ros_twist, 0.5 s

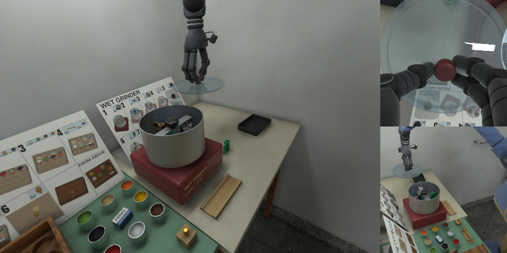R 838 -322 1109, 0 1 -100, -33 94 1, 23, tips 0 -23 176, 15 22 178, -15 22 177. Base. Camera 233 76 1303, 75 -42 -51, -53 -84 -9

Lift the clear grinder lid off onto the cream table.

twist: {linear: {x: 0.104, y: -0.173, z: -0.180}, angular: {x: 0.00, y: 0.00, z: 0.00}}
gripper: {position: 0.008}
thumb: {thumb_x: 0.000, thumb_y: 0.000, thumb_z: 0.000}
index: {index_x: 0.000, index_y: 0.000, index_z: 0.000}
middle: {middle_x: 0.000, middle_y: 0.000, middle_z: 0.000}
cmd_vel: {linear: {x: 0.000, y: 0.000}, angular: {z: 0.000}}
